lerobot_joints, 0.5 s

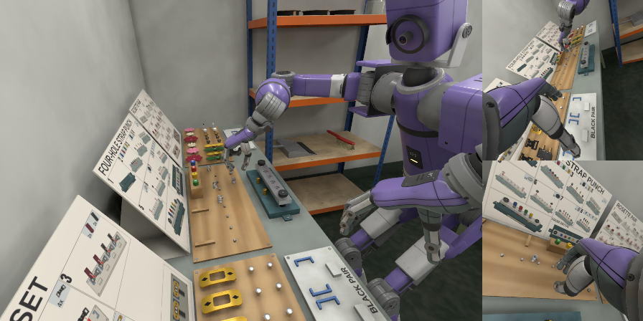R joints 122 43 -93 111 -128 87 -90, 565 -152 95, -1 0 -100, 94 -35 -1, 23, tips 15 28 124, 24 66 125, 6 65 125, -10 40 66. L joints 14 86 34 117 111 -73 -28, 411 315 186, 0 -1 -100, -59 81 -1, 96, tips 15 12 123, 21 -106 124, 4 -106 125, -13 -107 122. Torso joints 352. Base. Camera 696 554 478, -18 -88 -45, -98 21 -3
{"right_j1.pos": 121.5, "right_j2.pos": 43.2, "right_j3.pos": -93.0, "right_j4.pos": 110.8, "right_j5.pos": -128.0, "right_j6.pos": 86.6, "right_j7.pos": -89.9, "right_grip.pos": 24, "right_thumb_x.pos": 15.1, "right_thumb_y.pos": 27.9, "right_thumb_z.pos": 124.0, "right_index_x.pos": 23.9, "right_index_y.pos": 66.3, "right_index_z.pos": 125.1, "right_middle_x.pos": 6.3, "right_middle_y.pos": 65.3, "right_middle_z.pos": 125.0, "right_ring_x.pos": -9.9, "right_ring_y.pos": 40.2, "right_ring_z.pos": 66.2, "left_j1.pos": 13.9, "left_j2.pos": 86.1, "left_j3.pos": 34.4, "left_j4.pos": 117.4, "left_j5.pos": 111.5, "left_j6.pos": -73.0, "left_j7.pos": -27.7, "left_grip.pos": 100, "left_thumb_x.pos": 15.0, "left_thumb_y.pos": 12.0, "left_thumb_z.pos": 123.1, "left_index_x.pos": 21.1, "left_index_y.pos": -105.7, "left_index_z.pos": 124.2, "left_middle_x.pos": 4.0, "left_middle_y.pos": -106.2, "left_middle_z.pos": 125.3, "left_ring_x.pos": -12.6, "left_ring_y.pos": -106.9, "left_ring_z.pos": 121.5, "t1.pos": 351.9, "forward.pos": 0.0, "left.pos": 0.0, "turn_left.pos": 0.0}

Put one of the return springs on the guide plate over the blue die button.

{"right_j1.pos": 119.7, "right_j2.pos": 34.4, "right_j3.pos": -93.9, "right_j4.pos": 92.6, "right_j5.pos": -126.1, "right_j6.pos": 68.1, "right_j7.pos": -111.7, "right_grip.pos": 23, "right_thumb_x.pos": 14.9, "right_thumb_y.pos": 28.2, "right_thumb_z.pos": 124.4, "right_index_x.pos": 23.4, "right_index_y.pos": 64.9, "right_index_z.pos": 125.6, "right_middle_x.pos": 6.3, "right_middle_y.pos": 65.4, "right_middle_z.pos": 125.9, "right_ring_x.pos": -9.9, "right_ring_y.pos": 40.2, "right_ring_z.pos": 66.0, "left_j1.pos": 13.9, "left_j2.pos": 86.0, "left_j3.pos": 34.4, "left_j4.pos": 117.5, "left_j5.pos": 111.4, "left_j6.pos": -72.9, "left_j7.pos": -27.6, "left_grip.pos": 100, "left_thumb_x.pos": 15.0, "left_thumb_y.pos": 12.0, "left_thumb_z.pos": 123.1, "left_index_x.pos": 21.1, "left_index_y.pos": -105.7, "left_index_z.pos": 124.2, "left_middle_x.pos": 4.0, "left_middle_y.pos": -106.2, "left_middle_z.pos": 125.3, "left_ring_x.pos": -12.6, "left_ring_y.pos": -106.9, "left_ring_z.pos": 121.5, "t1.pos": 352.4, "forward.pos": -0.2, "left.pos": -0.1, "turn_left.pos": 0.0}
